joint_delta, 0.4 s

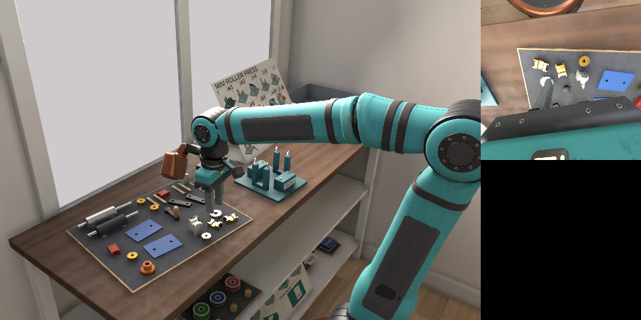R joints 10 -17 123 0 73 -3, 467 -71 84, 0 0 -100, 11 99 0, 33. Camera 32 795 740, 34 -81 -47, -92 -39 2

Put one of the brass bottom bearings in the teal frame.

R499504514500483496500
